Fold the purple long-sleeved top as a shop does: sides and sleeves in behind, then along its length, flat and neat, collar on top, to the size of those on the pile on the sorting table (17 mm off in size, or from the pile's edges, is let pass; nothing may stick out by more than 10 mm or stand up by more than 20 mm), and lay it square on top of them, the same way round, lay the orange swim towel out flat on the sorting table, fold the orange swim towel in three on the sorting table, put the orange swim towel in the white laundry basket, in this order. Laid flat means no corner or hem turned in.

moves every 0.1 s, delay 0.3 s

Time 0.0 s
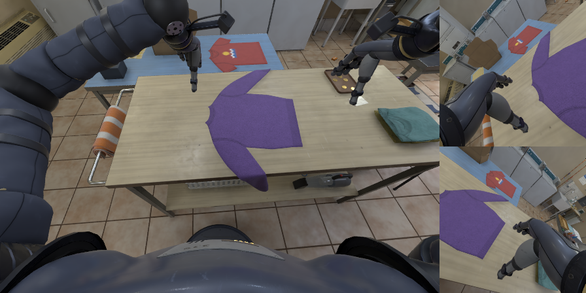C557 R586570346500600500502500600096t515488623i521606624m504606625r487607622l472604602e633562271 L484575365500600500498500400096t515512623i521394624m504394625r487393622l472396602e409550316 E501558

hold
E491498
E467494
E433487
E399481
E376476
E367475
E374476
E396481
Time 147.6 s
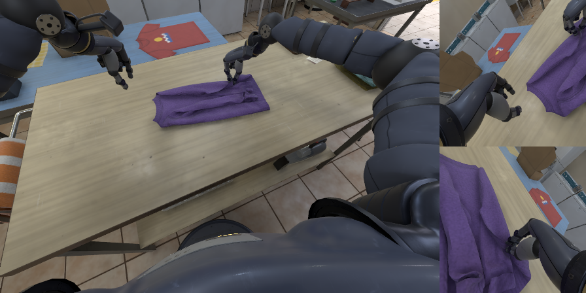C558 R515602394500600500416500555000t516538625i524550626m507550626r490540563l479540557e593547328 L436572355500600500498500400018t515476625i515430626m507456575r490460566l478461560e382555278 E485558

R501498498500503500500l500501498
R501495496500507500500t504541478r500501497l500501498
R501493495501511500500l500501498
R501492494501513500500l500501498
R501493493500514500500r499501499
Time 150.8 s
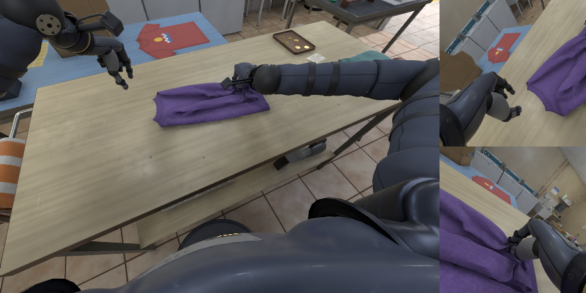C558 R518601382488593534482464592000t516539625i525550626m507549626r490543556l478542551e605550320 L436572355500600500498500400018t515476625i515430626m507456575r490460566l478461560e382555278 E485558

hold
R500500500
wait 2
Ri493481490
Rt503531485i495487494m498488491r500499502l500500501
Rt501510495i499503500m499503497r500499504l500499503
Rt500492499i500512500m500515500r500498508l500499505
Rt499488500i500514500m500515500l500499504
Rt499485500i500514499m500514500
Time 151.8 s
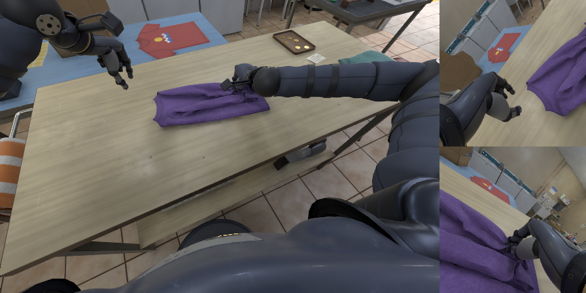C558 R518601382487593535483463592000t516540625i524551626m507549626r490542556l478542551e605551320 L436572355500600500498500400018t515476625i515430626m507456575r490460566l478461560e382555278 E485558

Rt499493500i500505499m500505500r500500502l500500502
Rt500498500m500501500r500500502
Rt500502500i500501500m500501500l501499503
Rt501507499i500499500m500499499l501499502
Rt501511497i499496499m500496498r500500497l501500499
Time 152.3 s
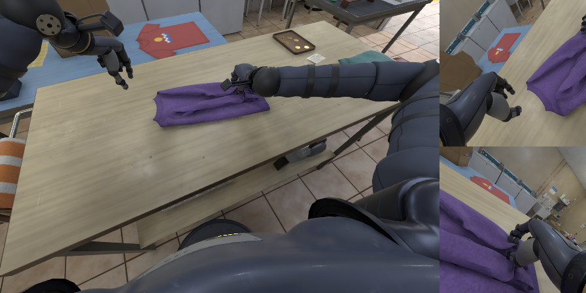C558 R518601382487593535483463592022t515529624i524566625m506566625r490540564l478540556e605551320 L436572355500600500498500400018t515476625i515430626m507456575r490460566l478461560e382555278 E485558

Rt501516496i499493499m500493498
Rt501513496i499494498l501500497
Rt501506498i500497499r500500497l500500498
Rt500499501i500499500m500499500l500500498
Rt499495502i500501501m500501501r500500497l500500498
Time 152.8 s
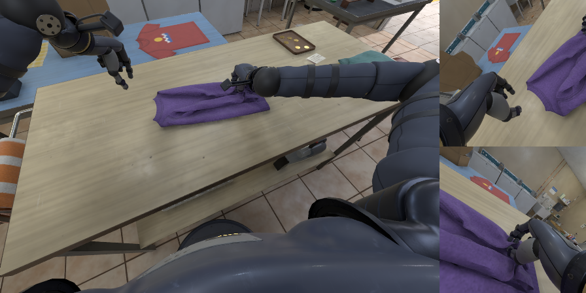C558 R518601382487593535483463592004t516542621i523561624m506562623r490540563l479540557e605551320 L436572355500600500498500400018t515476625i515430626m507456575r490460566l478461560e382555278 E485558

Rt499494502i500502501m500502501r500500497l500501498
Rt499495502m500502501r500501498l500501498
Rt500496502m500501501
R501496497t500495502i501502501m500502501r500501501l500500501e500494500
R502490493499500499500t500491501i501505501m500504501r499500504l501498503
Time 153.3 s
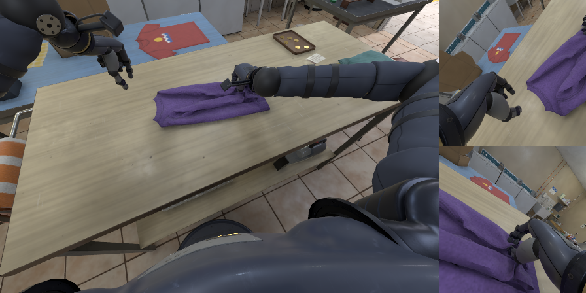C558 R518601382487593535483463592006t515540622i523561624m506561624r490540559l479541554e605551320 L436572355500600500498500400018t515476625i515430626m507456575r490460566l478461560e382555278 E485558

R503484493497499498500t500489501i501506501m500506501l500499503
R504481497495498497500t500490500i500505500r500500502
R508480503493497496500t500494500m500503500r500500502l500500502
R512480509492495495500r500500502
R516481513491494495500r500500502l500500502
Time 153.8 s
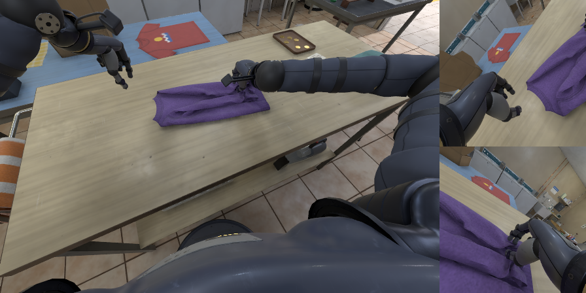C558 R519596380489594532482466592023t515529624i524567626m506567625r490541562l479540556e606547319 L436572355500600500498500400018t515476625i515430626m507456575r490460566l478461560e382555278 E485558

R517483514491493495500r500500502l500500502
R518487514492494496500
R517490514494494497500
R516493515495494498500r500499501
R516494516496494498500e500493499
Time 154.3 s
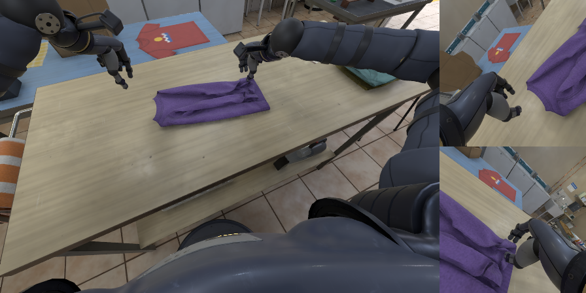C558 R526587385495598517470483594029t515525624i524569625m506569625r490541565l478539559e608540317 L436572355500600500498500400018t515476625i515430626m507456575r490460566l478461560e382555278 E485558

R516496517496494498500e499494500
R516497518496494498500
R517498519496494498500
R517498519496494498500
R514499516497496498500
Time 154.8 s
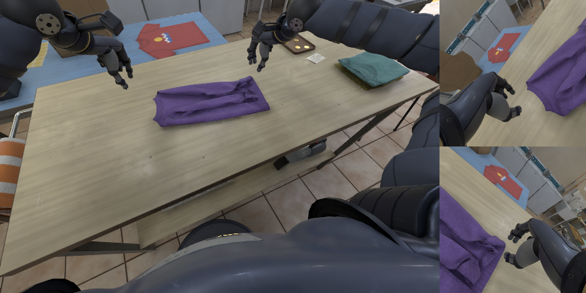C558 R535584393498600507460493591029t515524624i524569625m506569625r490540566l478539559e609538316 L436572355500600500498500400018t515476625i515430626m507456575r490460566l478461560e382555278 E485558

R510499512498497499500
R505500506
hold
R501500500500500500500
hold
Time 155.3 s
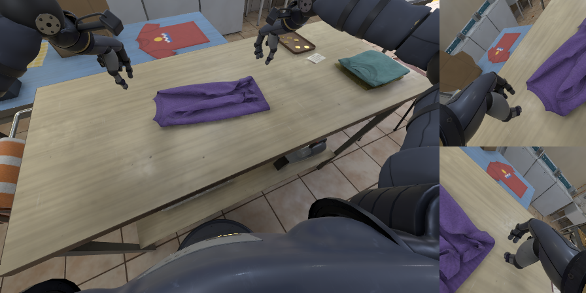C558 R543583401500600501452499588029t515524624i524569625m506569625r490540566l478539559e607538318 L436572355500600500498500400018t515476625i515430626m507456575r490460566l478461560e382555278 E485558

hold
R498501500500504500500
R495502501500508500500
R492504502500512500500
R491505502500516500500
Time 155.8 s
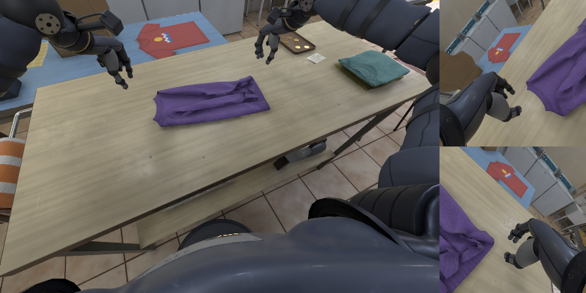C558 R543583401500600501452499588029t515524624i524569625m506569625r490540566l478539559e606538318 L436572355500600500498500400018t515476625i515430626m507456575r490460566l478461560e382555278 E485558

R490505502500517500500
R490505502500517499500
R490505502500517499500e485492509
R490505502500517500500
R490505502500517500500
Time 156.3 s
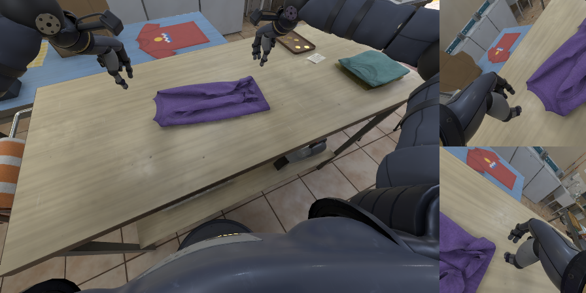C558 R539586402500600501476499597029t515524624i524569625m506569625r490540566l478539559e603537320 L436572355500600500498500400018t515476625i515430626m507456575r490460566l478461560e382555278 E485558

R490506502499517500500
R490505502499517500500
R491505502500517500500
R491505502500517500500
R490505502500517500500
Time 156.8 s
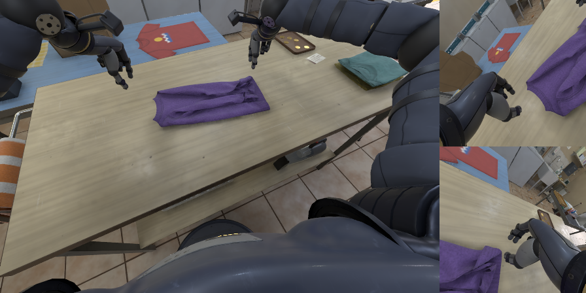C558 R533589403500600500508500600029t515524624i524569625m506569625r490540566l478539559e595535325 L436572355500600500498500400018t515476625i515430626m507456575r490460566l478461560e382555278 E485558

R490505502500517500500
R490506502500516499500
R492504502500513499500
R495502501500509500500e486497504
R498501500500505500500
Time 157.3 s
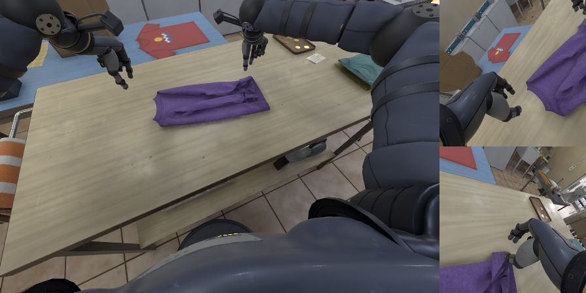C558 R528591404500600500539500592029t515524624i524569625m506569625r490540566l478539559e584535331 L436572355500600500498500400018t515476625i515430626m507456575r490460566l478461560e382555278 E485558

hold
hold
hold
R500500499499495500500t500502500i500499500m500499500
R499500498499491500500t501512498i499494499m500494498r500501498l501500499
R499500498499487500500t500503500i500499500m500498500r500501500l501500500
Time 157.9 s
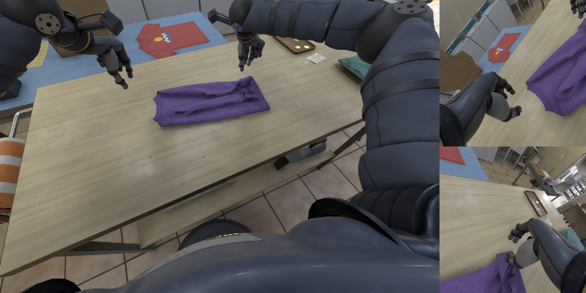C558 R526592405500600500549500587029t515524624i524569625m506569625r490540566l478539559e578535333 L436572355500600500498500400018t515476625i515430626m507456575r490460566l478461560e382555278 E485558

R499500498498483500500t501513497i499494499m500494498r500500498l501500499
R499501497498481500500t499496501i501502501m500502501r500500501l500500501
R498501497498481501500i501501501
R498501497498482501500
R499501498499482500500
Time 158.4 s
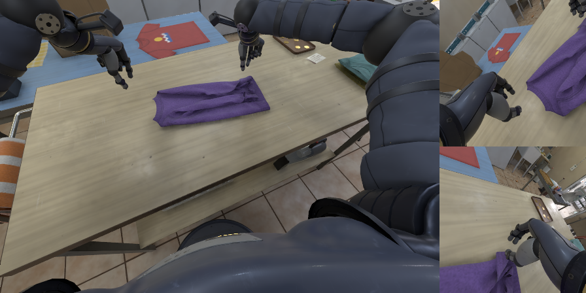C558 R526592404501600498536501593019t516531623i523565625m506565624r490541565l479540559e582535331 L436572355500600500498500400018t515476625i515430626m507456575r490460566l478461560e382555278 E485558

R498502498499481500500e511500495
R499502498498481500500
R499502498498482500500
R499503498498482500500
R499503498498481501500
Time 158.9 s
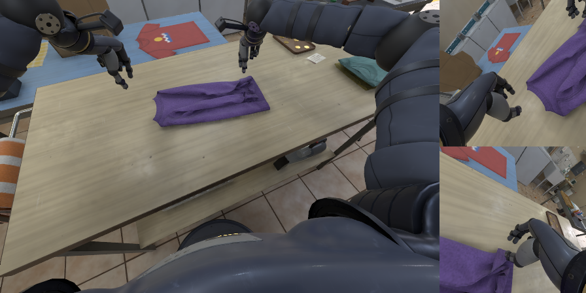C558 R525593403502600495501505600023t515528624i524566626m506567625r490541566l479540560e588537329 L436572355500600500498500400018t515476625i515430626m507456575r490460566l478461560e382555278 E485558

R499503498498481501500
R500503498498482500500
R499503498498482500500
R499503499499486500500
R500505499500491500500
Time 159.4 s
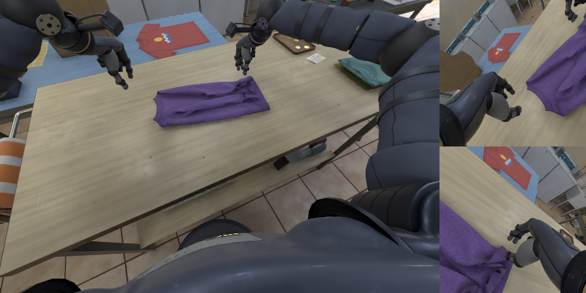C558 R524595401504600492464509593023t515528624i524566626m506567625r490541566l479540560e591540328 L436572355500600500498500400018t515476625i515430626m507456575r490460566l478461560e382555278 E485558

R500508498500495500500
R500510498
R500512498e500500500
R500513499e500501500
R499510499
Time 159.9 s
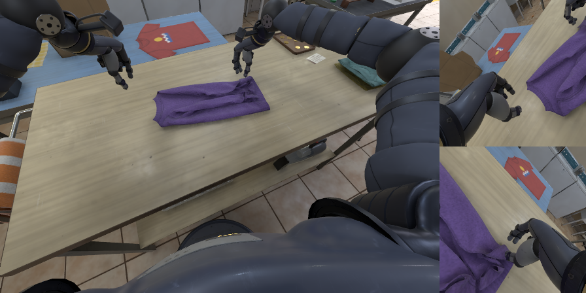C558 R524597401506599492445510583023t515528624i524566626m506567625r490541566l479540560e592543328 L436572355500600500498500400018t515476625i515430626m507456575r490460566l478461560e382555278 E485558

R500508499
hold
hold
hold
hold
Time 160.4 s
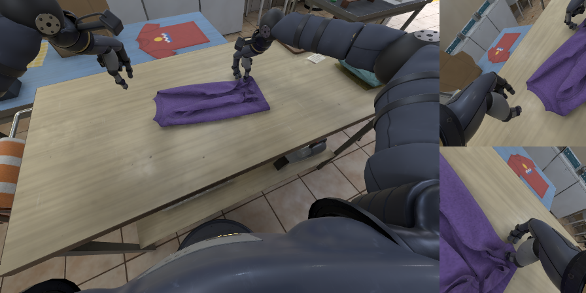C558 R524603400506599491444511582024t515528624i524566626m506567625r490541566l479540560e592544328 L436572355500600500498500400018t515476625i515430626m507456575r490460566l478461560e382555278 E485558

Rt500505500i500493499m500495500
hold
Rm500495500
Rt500504500i499496500m500495500
Rt500504500i499496500m500495500
Rt500504500m500495500
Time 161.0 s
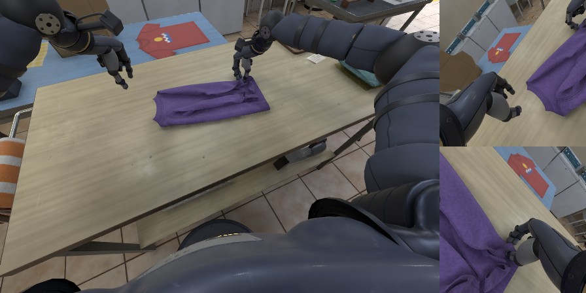C558 R524603400506599491444511582015t515531624i524560625m506562625r490541566l479540560e592544328 L436572355500600500498500400018t515476625i515430626m507456575r490460566l478461560e382555278 E485558

Rt500505500i500496500m500495500
Rt500506500i500496500m500495500
Rt500506500i500496500m500495500
Rt500507499i500495500m500495500
Rt500508500i500495500m500494500
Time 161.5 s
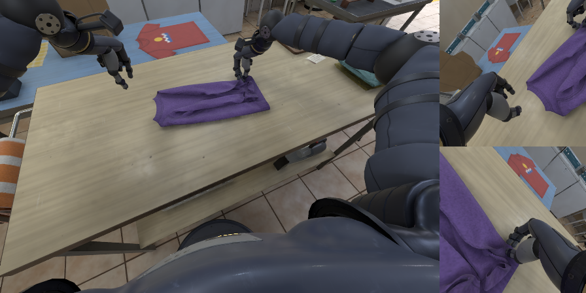C558 R524603400506599491444511582007t515534625i523556625m506556625r490541566l479540560e592544328 L436572355500600500498500400018t515476625i515430626m507456575r490460566l478461560e382555278 E485558

Rt500509499i500495499m500494499
Rt501511496i499495498m499495497
Rt502527489i497489495m498487492r500500498l500500498
Rt505539480i495484492m497481488r500500497
Rt505541478i494483492m497479488l501500497
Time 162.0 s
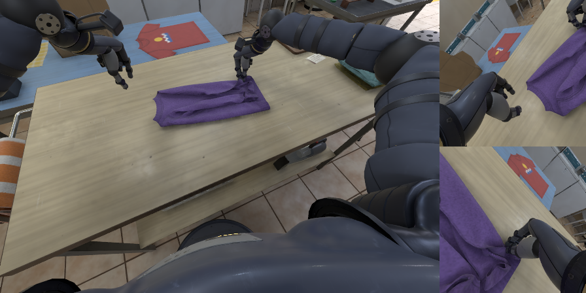C558 R524603400506599491444511583000t515538626i524549625m507551627r490541566l479540560e592544328 L436572355500600500498500400018t515476625i515430626m507456575r490460566l478461560e382555278 E485558

Ri495487493r500500497
Ri495485492m497481488r500500497l501501498
Rt504539478l500500498
Rr500500497l500500498
Rt504538479m498483489l500500498
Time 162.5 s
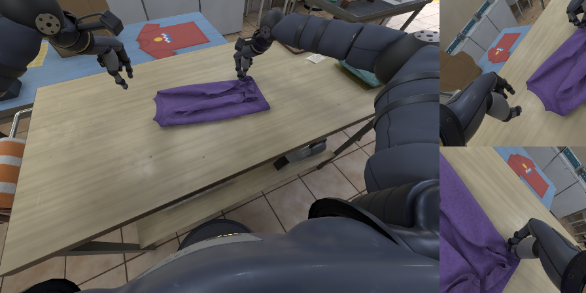C558 R524603400506599491444511582000t516542625i523546624m506547625r490540562l479540556e592544328 L436572355500600500498500400018t515476625i515430626m507456575r490460566l478461560e382555278 E485558

Rr500501497l500501498
Rt505532481l500501498
Rr500501498l500501498
Rl500501498
Rr499501499
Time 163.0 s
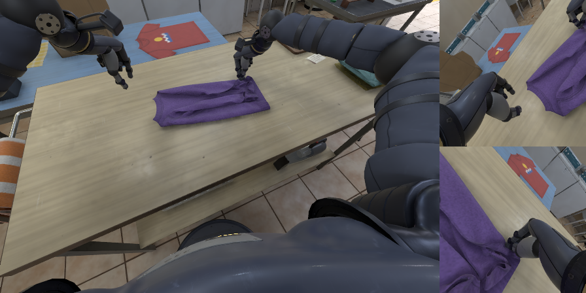C558 R524603400506599491444511582000t515549623i524546624m506546624r490541559l479540553e592544328 L436572355500600500498500400018t515476625i515430626m507456575r490460566l478461560e382555278 E485558

hold
Rr500501499
Rr500501499
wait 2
R500499500
R500496499
R501494499
R502492499
R503491498501501501500
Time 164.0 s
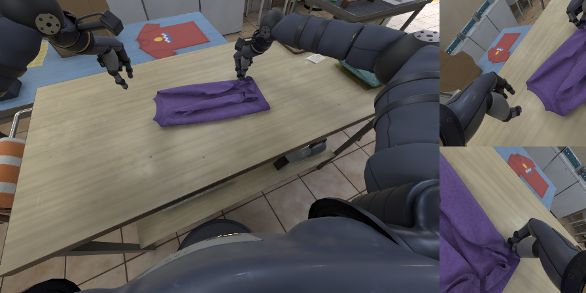C558 R524603400506599491444511582000t515549623i524546624m506546625r490543556l478542551e592544328 L436572355500600500498500400018t515476625i515430626m507456575r490460566l478461560e382555278 E485558

R504492497502502502500
R506493497503503502500
R506494496503504502500
R507495495504504502500
R508495495504504502500
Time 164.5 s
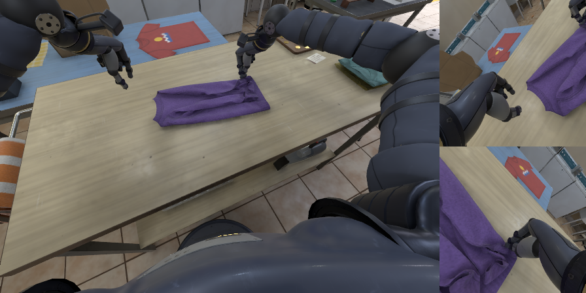C558 R526599399504600493446508584000t515549623i524546624m506546625r490543556l478542551e594543327 L436572355500600500498500400018t515476625i515430626m507456575r490460566l478461560e382555278 E485558

R507496496503503502500
R504498497502502502500t500494502i500504501m501504501r500500501l501500501
Rt499494501m500505501r500499504l501498504
Ri500503501r500498506l501498506
R500500500t499501498i499498499m499501500l500499504
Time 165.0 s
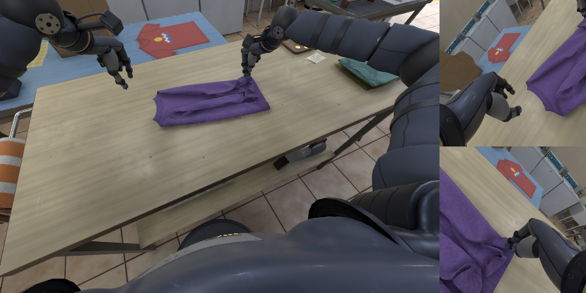C558 R529597397500600499451501587000t515549623i524547624m506546625r490543556l478542551e600542323 L436572355500600500498500400018t515476625i515430626m507456575r490460566l478461560e382555278 E485558

Rt500499500i500498500m499502501r500500501l500501500
Rt500499500l500500499
R500500500500501500500t500498500i500499500m499503502
R500499500500504500500t500493500i501504501m500508502r500500501l500499501
R499498501500508500500t500482501i502513502m499517503r500500502l501499502
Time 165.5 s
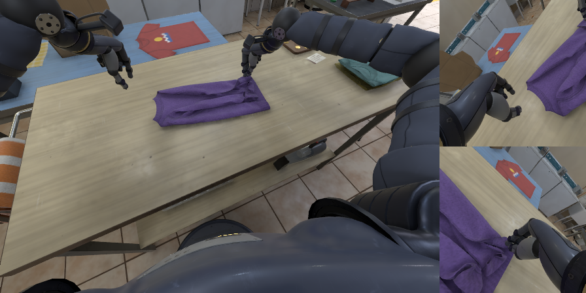C558 R529597397500600500452500588000t515547622i525551626m505547624r490541561l478541555e601542322 L436572355500600500498500400018t515476625i515430626m507456575r490460566l478461560e382555278 E485558

R498497502500513500500t500476501i501519501m499519502r500501503l501499504
R498497502500517500500t500481501i500517500m500517501r500500502
R498498502500519500500i499512499m501510500r500500502l500500502e491493505
R498498502500519499500i499505499m502505500
R497497502500518499500t500499501i499501499r500499501
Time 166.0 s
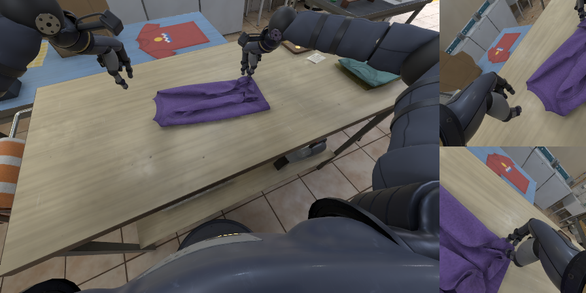C558 R529596397500600500462500593013t515532623i526560628m504562626r490541563l479539557e600542323 L436572355500600500498500400018t515476625i515430626m507456575r490460566l478461560e382555278 E485558

R497498502500518500500t500500501m501500499r500499501
R498498502500518500500i499500499
R498499502500518499500t500502500i499500499m501499499
R498499502500518499500
R498500502500519500500
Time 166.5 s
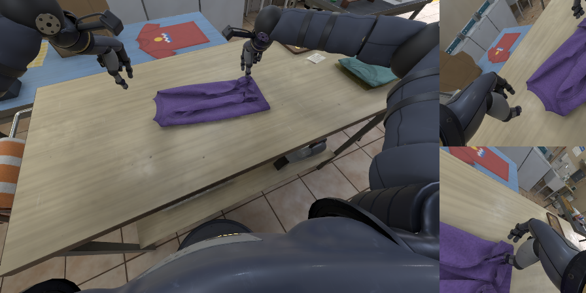C558 R528595398499600500499500600033t515522624i525570626m506571626r490540565l479539559e595539326 L436572355500600500498500400018t515476625i515430626m507456575r490460566l478461560e382555278 E485558

R498500502500519500500e483496507
R497500502500518500500
R498500502500518499500
R498500502500518499500
R498500502500518500500
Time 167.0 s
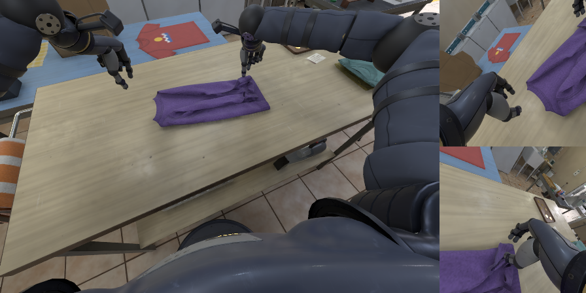C558 R527595400500600500533500594031t515524624i524570625m507570625r490540566l479539559e587538330 L436572355500600500498500400018t515476625i515430626m507456575r490460566l478461560e382555278 E485558

R498501502500518500500
R498502502500518500500e479500506
R498501502500518500500
R498501502500519500500
R498502502500519499500
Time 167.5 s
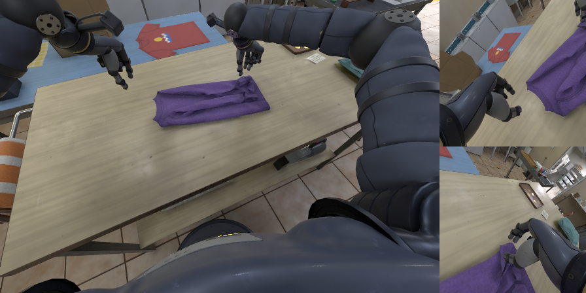C558 R526595401500600500562500578031t515524624i524570625m507570625r490540566l479539559e577538333 L436572355500600500498500400018t515476625i515430626m507456575r490460566l478461560e382555278 E485558

R498502502500518499500
R498502501500517500500
R499502501500514500500
R499501501500510500500
R500500500500505500500
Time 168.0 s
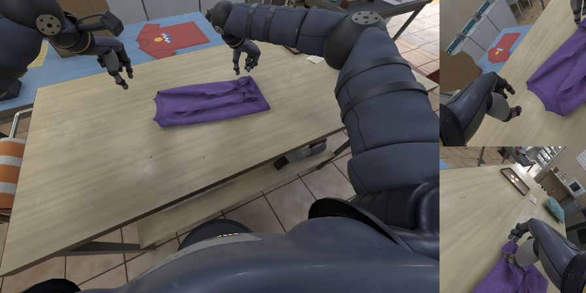C558 R525596402500600500585500553031t515524624i524570625m507570625r490540566l479539559e566540336 L436572355500600500498500400018t515476625i515430626m507456575r490460566l478461560e382555278 E485558

R500500500
hold
hold
R501502499500501500500
R502504499500503500500
R502507498500506500500
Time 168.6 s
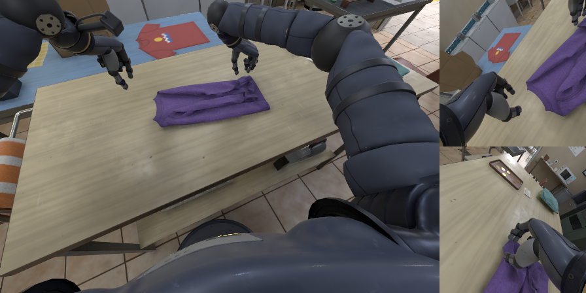C558 R524596402500600500591500542031t515524624i524570625m507570625r490540566l479539559e560541337 L436572355500600500498500400018t515476625i515430626m507456575r490460566l478461560e382555278 E485558

R502508498500507500500e494502501
R501508499
R500507500
R500509500
R500509500
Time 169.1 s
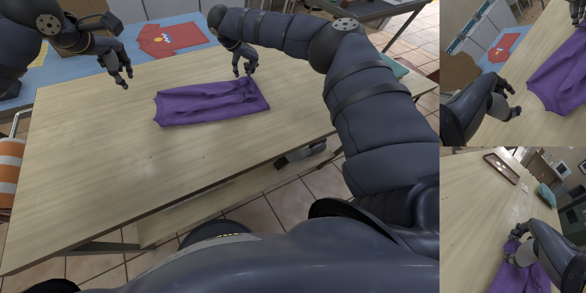C558 R525600402500600500594500534031t515524624i524570625m507570625r490540566l479539559e559542337 L436572355500600500498500400018t515476625i515430626m507456575r490460566l478461560e382555278 E485558

R500507500
R500505500
hold
hold
Rt500505500i500498500m500498500
